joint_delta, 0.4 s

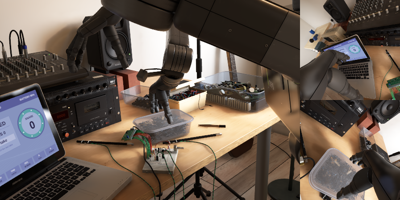R joints 115 46 -116 137 70 -106 147, 375 -252 74, -6 -5 -100, 51 -86 1, 91, tips 17 -6 125, 21 101 126, 5 99 127, -13 100 121, -27 97 106. L joints 126 10 -89 94 79 -90 84, 503 -52 285, 0 0 -100, -100 0 0, 96, tips 15 12 123, 21 -106 124, 4 -106 125, -13 -107 122, -28 -104 102. Torso joints 178. Camera 324 667 442, 9 -94 -33, -100 -7 -7

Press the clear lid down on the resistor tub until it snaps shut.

R499499502495500503497505t498478489i500519490m499522489r500519492l499520486 L500500500502500500501500
